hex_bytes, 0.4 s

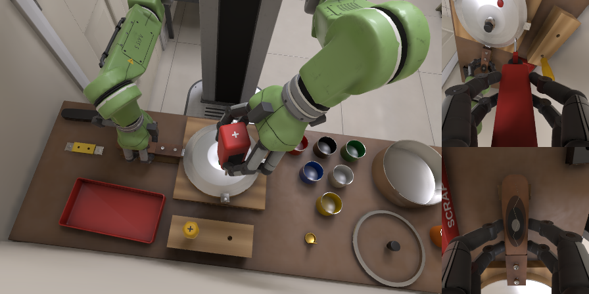R -170 650 260, 0 100 0, 11 0 99, 26, tips 18 -20 146, 18 22 146, -18 22 146, -18 -21 146. L 41 421 165, -48 87 -12, 23 0 -97, 35, tips 19 25 146, 18 -26 146, -18 -26 146, -18 25 146. Base. Camera 695, 4 93 38, 100 -4 0

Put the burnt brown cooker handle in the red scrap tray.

7FB7FB7D4800800800E8D800800800800800800800800800800800800800800800800800800D64800800800800800800800800800800800800800800800
